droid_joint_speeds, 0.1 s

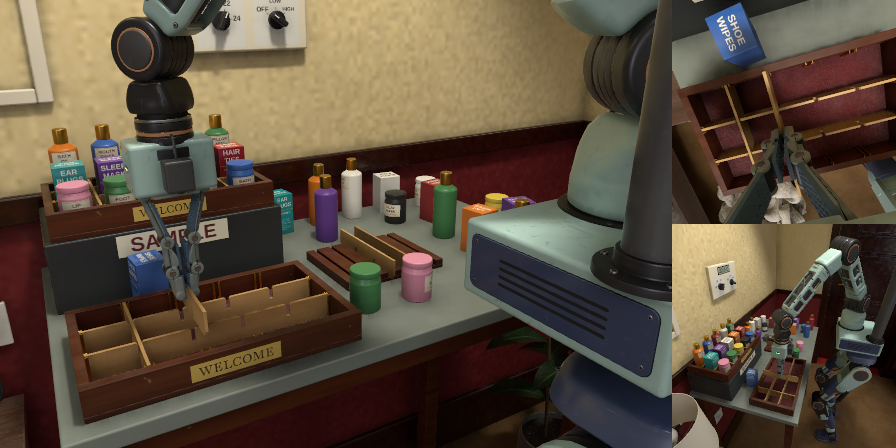R joints -59 39 -11 99 10 43 44, 348 399 893, 0 -1 -100, 0 -100 1, 3. Torso joints 377. Base. Camera -311 536 1192, 83 -45 -33, -48 -88 -2

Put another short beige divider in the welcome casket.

[0.00, 0.01, 0.00, -0.01, 0.00, 0.01, 0.00, 1.00, 0.000, 0.000, 0.000, 0.00]
